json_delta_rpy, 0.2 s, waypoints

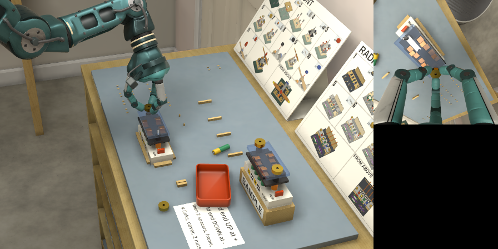R 547 -89 940, -1 1 -100, 8 100 1, 19, tips 0 -18 151, 15 9 151, -15 9 151. Base. Camera -174 -954 1737, 56 57 -61, 72 -69 2

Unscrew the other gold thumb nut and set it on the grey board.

{"arm": {"position": {"x": -1.3, "y": 0.5, "z": -0.1}, "rotation": {"roll": 0.0, "pitch": 0.0, "yaw": 27.5}, "grip": 0.02, "thumb": {"thumb_x": 0.0, "thumb_y": 8.0, "thumb_z": -3.0}, "index": {"index_x": -10.0, "index_y": -6.0, "index_z": -5.0}, "middle": {"middle_x": 10.0, "middle_y": -6.0, "middle_z": -4.0}}}
